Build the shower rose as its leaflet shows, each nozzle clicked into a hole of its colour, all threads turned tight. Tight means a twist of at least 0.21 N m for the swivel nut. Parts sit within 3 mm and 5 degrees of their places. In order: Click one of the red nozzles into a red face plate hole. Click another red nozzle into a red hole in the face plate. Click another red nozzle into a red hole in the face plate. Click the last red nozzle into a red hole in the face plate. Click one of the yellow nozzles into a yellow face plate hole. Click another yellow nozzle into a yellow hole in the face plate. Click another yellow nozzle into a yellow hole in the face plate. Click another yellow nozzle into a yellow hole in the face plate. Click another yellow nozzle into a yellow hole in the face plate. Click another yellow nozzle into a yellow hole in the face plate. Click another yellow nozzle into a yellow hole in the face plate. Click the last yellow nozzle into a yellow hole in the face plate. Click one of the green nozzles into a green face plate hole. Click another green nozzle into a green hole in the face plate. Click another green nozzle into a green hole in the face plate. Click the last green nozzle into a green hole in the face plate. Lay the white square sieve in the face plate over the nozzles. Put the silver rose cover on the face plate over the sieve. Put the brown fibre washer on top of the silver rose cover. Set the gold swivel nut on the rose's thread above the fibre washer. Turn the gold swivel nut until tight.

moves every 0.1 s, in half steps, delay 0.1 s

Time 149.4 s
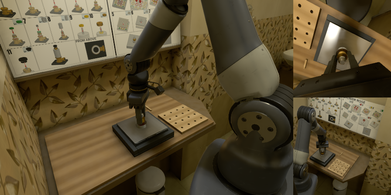C527 R490601394500600500493500400036e526475359

R500500500500394500500
R500500500499394501500
R503500500499398501500
R503500500500398500500
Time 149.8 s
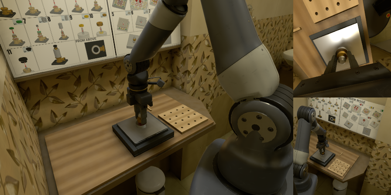C527 R490602394500600500566500425036e526475359

R501498499500396500500
R500498500500396500500
R501498501500396500500
R500500500500396500500
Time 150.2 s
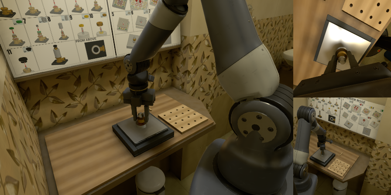C527 R490601394500600500600500495036e526475359

R501500499497398500500
R501500499497398500500
R501500501500396500500
R501498501500398500500
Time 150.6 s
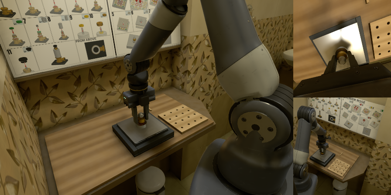C527 R490601394500600500575500567036e526475359

R501498499500396500500
R501500499499396501500
R501500499499396501500
R501500501500396500500
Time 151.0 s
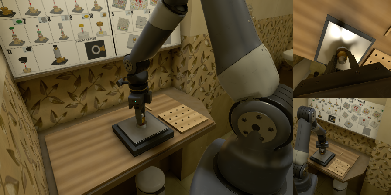C527 R490601394500600499505501600036e526475359

R501498501500398500500
R500498500499398501500
R501500499499396501500
R501500499500396500500
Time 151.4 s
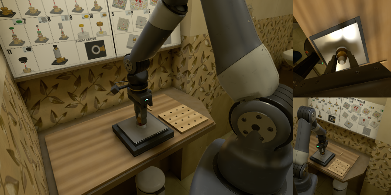C527 R490601394500600499434500575036e526475359

R500500500500396500500
R501498501499398501500
R503498500499396501500
R501498499501396501497
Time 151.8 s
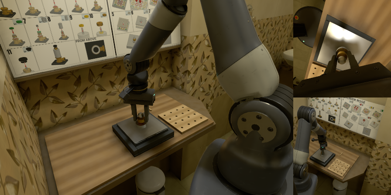C527 R490601394500600499400500506036e526475359

R500500500501396501500
R500500500500404500500
R503500500500440500500
R503500500500480500500
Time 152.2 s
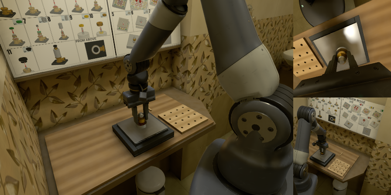C527 R490601394500600500417500445033e526475359

hold
R500498500500500500467
hold
hold
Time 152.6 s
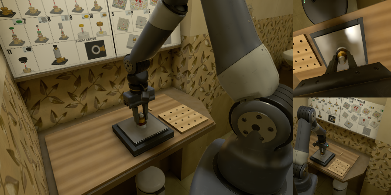C527 R490601394500600500418500443030e526475359

hold
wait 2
R500500500500544500500
R500500500500588500500
R500500500500602500500
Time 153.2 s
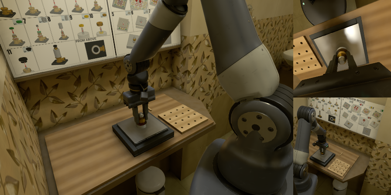C527 R490601394500600500407500463029e526475359

R500500500500602500500
R500500500500604500500
R500500500500604500500
R500500500501602499500
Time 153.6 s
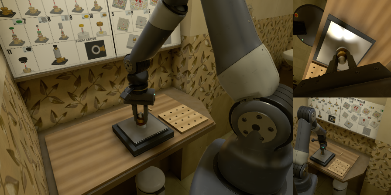C527 R490601394500600500408500540029e526475359

R500500500501604499500
R500500500500604500500
R500500500500604500500
R500500500501604499500
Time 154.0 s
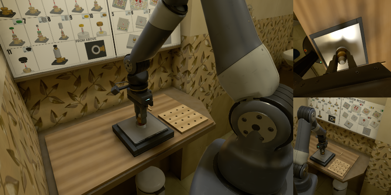C527 R490602394500600500463500593029e526475359

R500500500500602500500
R500500500500604500500
R500500500501604499500
R500500500501602499500
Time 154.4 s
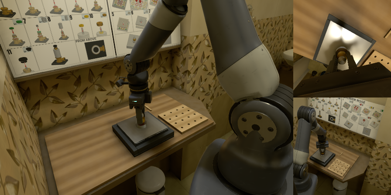C527 R490602394500600500539500592029e526475359

R500500500501604499500
R500500500503604500500
R500500500501604499500
R500500500501604499500
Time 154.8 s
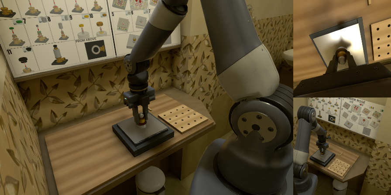C527 R490602394500600500593500537029e526475359

R501500501501604499500
R501500501501604499500
R501500501501604499500
R500500500501604499500
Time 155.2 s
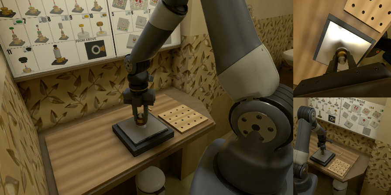C527 R490602394500600500592500460029e526475359

R501500499501602499500
R501500499501604499500
R501500499500604500500
R500500500500602500500
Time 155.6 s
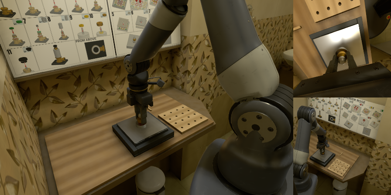C527 R490602394500600500537500407029e526475359

R501500501500604500500
R501500501500602500500
R500500500501598499500
R501500499501560499500
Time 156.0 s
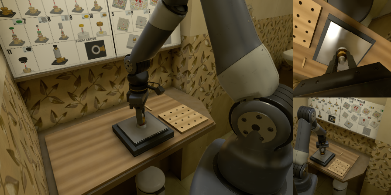C527 R490602394500600500461500408029e526475359

R501498499500520500500
hold
hold
hold
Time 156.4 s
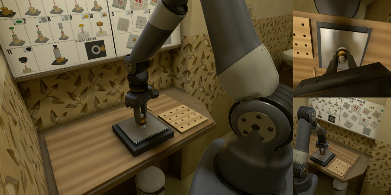C527 R490602394500600500446500416029e526475359

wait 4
R501498499500500500510
R501498499500500500507
hold
hold
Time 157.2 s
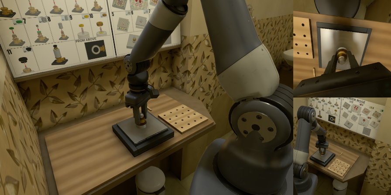C527 R490602393500600500446500416036e526475359

R501498501500476500500
R501498501500436500500
R501500499500408500500
R501500499500398500500
